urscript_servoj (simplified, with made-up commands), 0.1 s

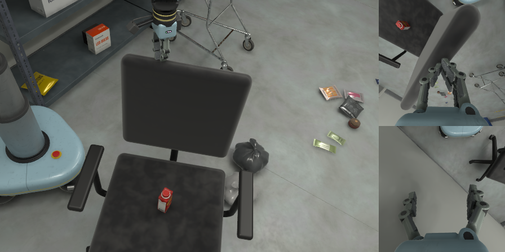R joints 28 0 81 0 -113 0, 504 -242 1047, -5 0 -100, 0 100 0, 104. L joints -39 75 94 70 -53 106, 228 581 965, -1 1 -100, -98 -18 1, 0. Torso joints 683. Camera 954 409 1622, -56 23 -80, 24 96 12
right: servoj([0.4934, 0.0002, 1.4200, 0.0007, -1.9669, 0.0016])
right: rq_move(0)
left: servoj([-0.6826, 1.3004, 1.6437, 1.2290, -0.9217, 1.8457])
left: rq_move(255)
set_torso([0.683])

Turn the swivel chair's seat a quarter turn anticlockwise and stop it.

right: servoj([0.4974, -0.0030, 1.4145, -0.0024, -1.9662, 0.0009])
left: servoj([-0.6327, 1.1978, 1.7737, 1.0697, -1.0323, 2.1452])
